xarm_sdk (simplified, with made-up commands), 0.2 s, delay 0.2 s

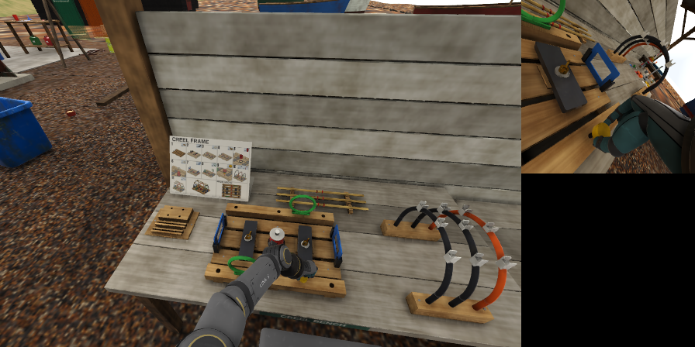R 357 69 91, 0 0 -100, 32 -95 0, 12, tips 13 22 104, 12 55 105, 6 38 53. Base. Camera 23 171 815, 75 10 -65, 13 -99 0
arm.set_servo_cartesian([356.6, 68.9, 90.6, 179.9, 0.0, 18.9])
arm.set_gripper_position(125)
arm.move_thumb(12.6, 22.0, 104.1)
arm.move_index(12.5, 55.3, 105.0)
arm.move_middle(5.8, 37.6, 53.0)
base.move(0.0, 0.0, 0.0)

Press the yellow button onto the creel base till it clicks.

arm.set_servo_cartesian([356.6, 68.7, 80.6, 180.0, 0.1, 18.9])
arm.set_gripper_position(0)
arm.move_thumb(16.6, 51.8, 91.3)
arm.move_index(18.4, 26.0, 91.1)
arm.move_middle(5.8, 37.1, 53.3)
base.move(0.1, 0.0, 0.0)
